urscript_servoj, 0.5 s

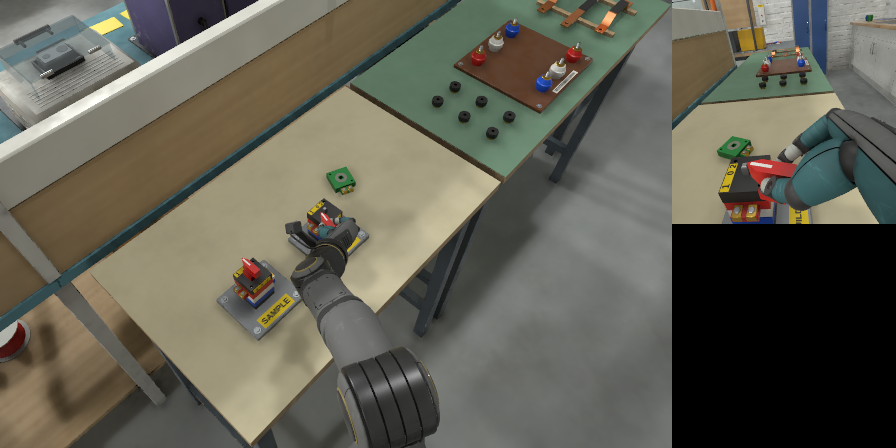R joints 12 9 -14 125 77 -30 10, 465 -286 129, 75 -24 -62, -30 -95 0, 3, tips 12 27 104, 13 48 106, 6 38 53. Torso joints 529. Base. Camera 62 131 950, 39 -42 -82, -72 -69 1
servoj([0.2114, 0.1503, -0.2451, 2.1814, 1.3448, -0.5212, 0.1815])
rq_move(246)
set_thumb([0.012, 0.027, 0.104])
set_index([0.013, 0.048, 0.106])
set_middle([0.006, 0.038, 0.053])
set_torso([0.529])
set_base([0.000, 0.000, 0.0000])

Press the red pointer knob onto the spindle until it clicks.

servoj([0.6033, 0.2562, -0.0451, 1.9938, 0.5001, -0.1784, 0.6882])
rq_move(255)
set_thumb([0.015, 0.042, 0.099])
set_index([0.015, 0.034, 0.101])
set_base([0.000, 0.000, -0.0001])
